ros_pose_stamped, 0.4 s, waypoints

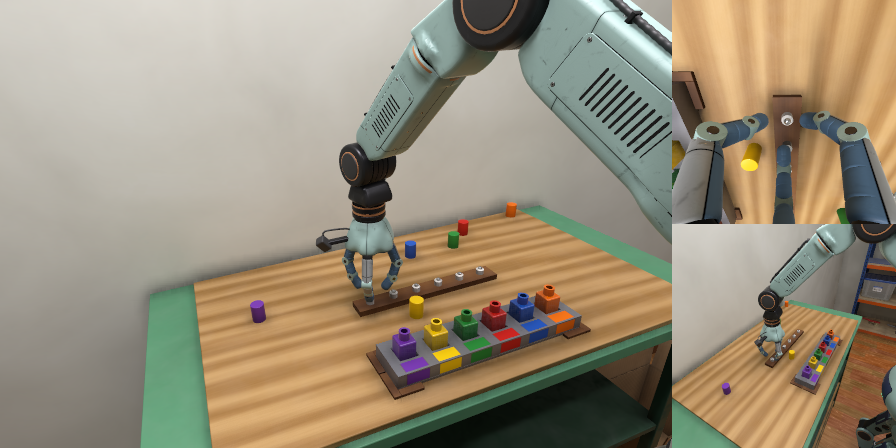R 536 133 915, 1 0 -100, 87 -49 1, 43, tips 0 -29 146, 25 14 147, -26 15 147. Base. Camera -115 401 1376, 87 -27 -42, -33 -94 -6
pose: {position: {x: 0.5365, y: 0.1326, z: 0.9153}, orientation: {x: 0.864, y: 0.504, z: 0.003, w: 0.002}}
gripper: {position: 0.0429}
thumb: {thumb_x: 0.0000, thumb_y: -0.0289, thumb_z: 0.1461}
index: {index_x: 0.0255, index_y: 0.0145, index_z: 0.1468}
middle: {middle_x: -0.0262, middle_y: 0.0148, middle_z: 0.1469}
base: {forward: 0.0000, left: 0.0000, turn_left: 0.000}

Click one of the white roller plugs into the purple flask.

pose: {position: {x: 0.5403, y: 0.1337, z: 0.9101}, orientation: {x: 0.863, y: 0.505, z: 0.001, w: 0.005}}
gripper: {position: 0.0323}
thumb: {thumb_x: 0.0000, thumb_y: -0.0249, thumb_z: 0.1471}
index: {index_x: 0.0205, index_y: 0.0115, index_z: 0.1468}
middle: {middle_x: -0.0212, middle_y: 0.0117, middle_z: 0.1469}
base: {forward: 0.0000, left: 0.0002, turn_left: 0.000}
